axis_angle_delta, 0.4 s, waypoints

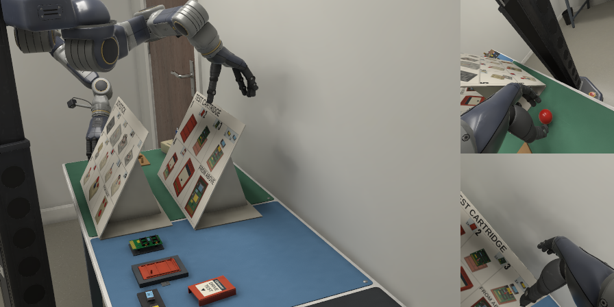R 392 -331 322, 0 0 -100, 100 0 0, 96, tips 15 -12 123, 21 106 124, 4 106 125, -13 107 122, -28 104 102. L 214 182 49, 0 0 -100, 60 80 0, 48, tips 15 -16 124, 24 -79 126, 6 -78 125, -10 -40 66, -21 -39 60. Base. Camera -440 -1483 666, 55 76 -34, 80 -59 -4

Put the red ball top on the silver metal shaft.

right position: 0.0 0.0 0.0; thumb: 0.0 0.0 0.0
left position: 0.1 0.0 -2.7; rotation: -0.23 -0.97 -0.12 0.1; thumb: 0.0 0.0 0.0; index: 0.0 0.1 0.0; middle: 0.0 -0.1 0.0; ring: -0.1 0.0 0.0; little: 0.0 0.0 -0.1
base: 0.0 0.0 0.0
